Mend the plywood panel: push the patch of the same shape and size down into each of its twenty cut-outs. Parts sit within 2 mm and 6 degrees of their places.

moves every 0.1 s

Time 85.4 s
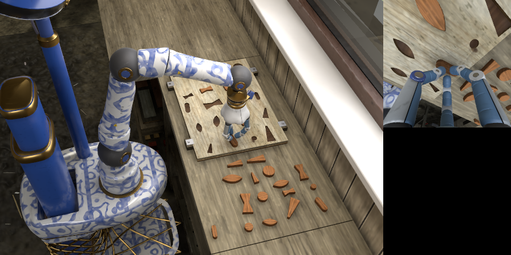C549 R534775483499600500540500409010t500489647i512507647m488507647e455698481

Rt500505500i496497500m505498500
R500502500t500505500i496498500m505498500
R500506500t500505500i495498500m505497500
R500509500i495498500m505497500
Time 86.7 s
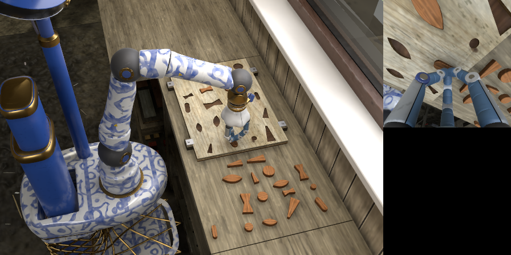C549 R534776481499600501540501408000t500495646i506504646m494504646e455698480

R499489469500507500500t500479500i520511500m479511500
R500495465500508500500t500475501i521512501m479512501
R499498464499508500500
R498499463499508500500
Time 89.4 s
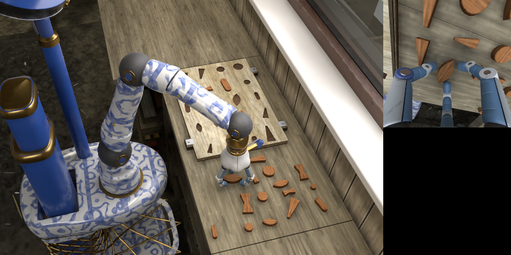C549 R532783445500600500506500400048t500468647i528516646m472516646e462699478

Rt500512500
hold
hold
Rt500503499m503499500
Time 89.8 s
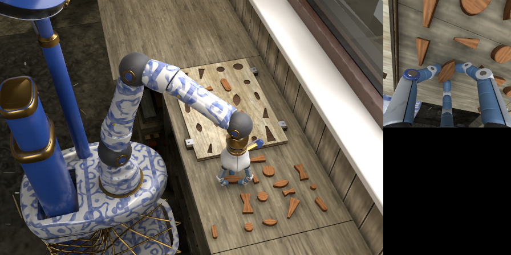C549 R532783445500600500506500400033t500478647i522513647m477513647e462699478

Rt500504498i498498500m504499499
Rt500505498i497497500m505498499
Rt500505498i496497500m505497499
Rt500505498i496496499m505495499
Ri495496498m505494498
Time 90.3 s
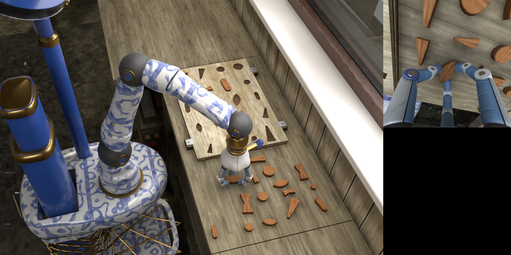C549 R532783445500600500506500400032t500479647i522513648m479513647e462699478

hold
hold
R500491500
R500481502500499500500
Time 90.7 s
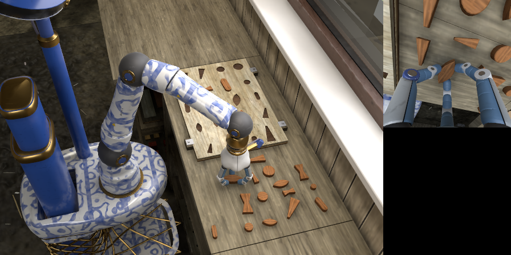C549 R532782445500600500506500400031t500478647i521512647m479512647e461699477

R501477513500495500500
R503477526500490500500
R504483538500484500500
R504491546500479500500
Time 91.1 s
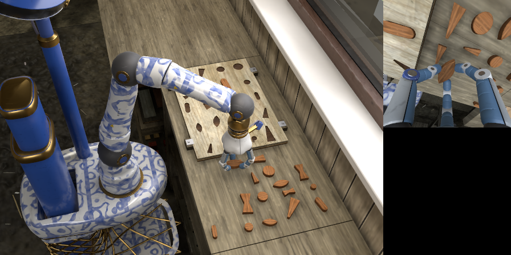C549 R534773455500600500520500402031t500478647i521512647m479512647e457698477

R504496550500477500500
R504498551501476501500
R505500550501476501500
R505501550501477500500
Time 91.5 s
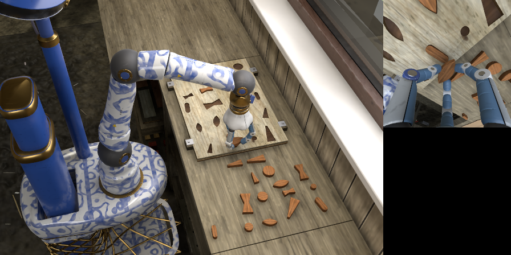C549 R536772477500600500553500415031t500478647i521512647m479512647e456698480

R505501550501477500500
R505500550501476500500
R505500550500476500500
R504500550500477500500
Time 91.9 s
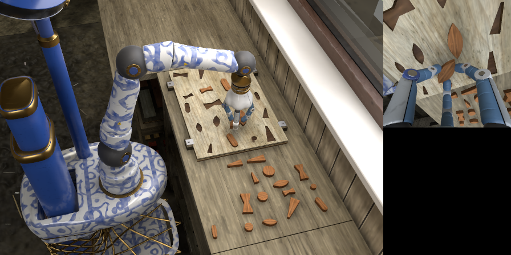C549 R538772499500600499580500440031t500478647i521512647m479512647e459700487

R504501550501477500500
R505501550501476500500
R505503548501476500500e511511523
R504505544501477500500
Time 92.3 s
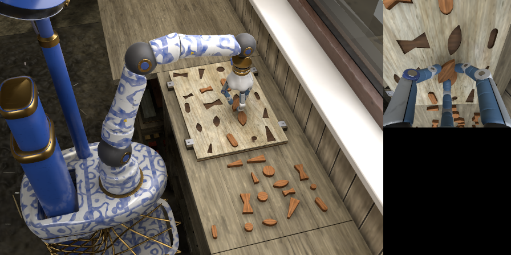C549 R540772518500600499595500468031t500478647i521512647m479512647e464704496

R503507535501481500500
R502508525501485500500
R501508515501490500500
R501507506501494499500
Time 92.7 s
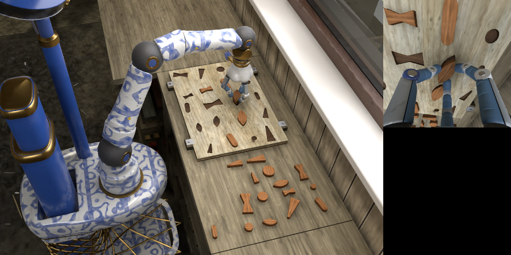C549 R542776532500600500600500495031t500478647i521512647m479512647e468708501

R501504501
hold
hold
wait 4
R500502500500499500500
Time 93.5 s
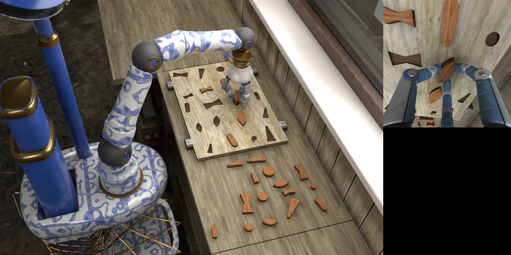C549 R542777533500600500600500497031t500478647i521512647m479512647e467707501

R500504500
R501505500
R501505500
R500505500
